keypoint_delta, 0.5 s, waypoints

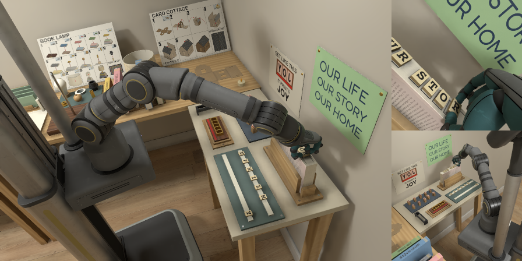R 219 574 504, 5 100 1, 98 -5 21, 8, tips 15 24 90, 15 52 91, 6 38 53. Base. Camera 713, -10 65 75, 99 15 0

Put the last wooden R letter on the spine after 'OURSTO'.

R500502501492500498506500501t499494500i500506500m500500500
